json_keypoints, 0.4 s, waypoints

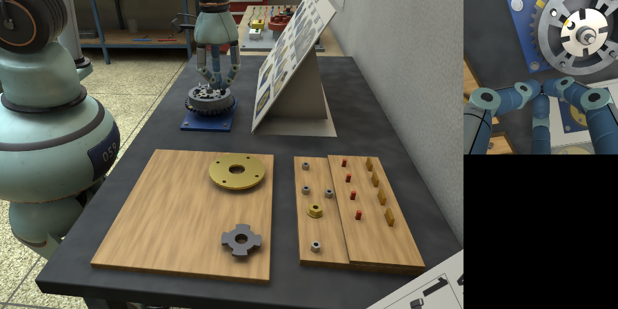R 331 64 974, 0 -1 -100, 70 72 0, 5, tips 0 -9 147, 9 6 147, -9 6 147. Base. Camera 443 -610 1246, -11 82 -57, 99 11 -3
{"arm": {"points": [330.8, 65.3, 1093.6, 322.4, 55.6, 973.7, 339.6, 73.3, 973.6], "thumb": [0.0, -9.1, 146.7], "index": [9.4, 5.7, 147.2], "middle": [-9.3, 5.7, 147.1]}, "base": [0.0, 0.0, 0.000]}

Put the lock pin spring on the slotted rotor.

{"arm": {"points": [286.2, 109.9, 1071.0, 278.1, 102.6, 951.1, 292.4, 116.6, 950.9], "thumb": [0.0, -7.6, 146.2], "index": [6.9, 4.6, 146.0], "middle": [-7.1, 4.1, 145.5]}, "base": [0.1, 0.0, 0.000]}
